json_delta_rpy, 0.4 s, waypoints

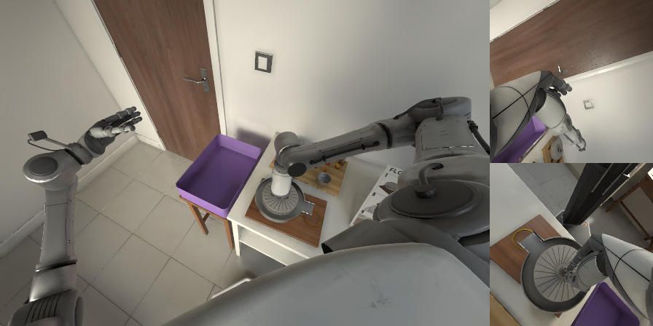R 407 -318 159, 34 -27 -90, -72 54 -43, 0, tips 17 39 133, 18 61 135, 7 47 69, -11 45 61. L 675 95 445, 0 -99 17, -96 5 29, 104, tips 9 10 133, 25 -112 135, 7 -113 135, -11 -113 131. Camera 124 -31 813, 56 -25 -79, -41 -91 0

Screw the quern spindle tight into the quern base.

{"right": {"position": {"x": 3.0, "y": -0.5, "z": 0.2}, "rotation": {"roll": 0.5, "pitch": -0.8, "yaw": -51.4}, "thumb": {"thumb_x": 3.8, "thumb_y": 32.9, "thumb_z": -15.7}, "index": {"index_x": 6.5, "index_y": -31.3, "index_z": -16.7}, "middle": {"middle_x": 0.0, "middle_y": 0.9, "middle_z": -1.1}, "ring": {"ring_x": 0.0, "ring_y": 1.0, "ring_z": -0.6}}, "left": {"position": {"x": 0.3, "y": 0.0, "z": -0.2}}}
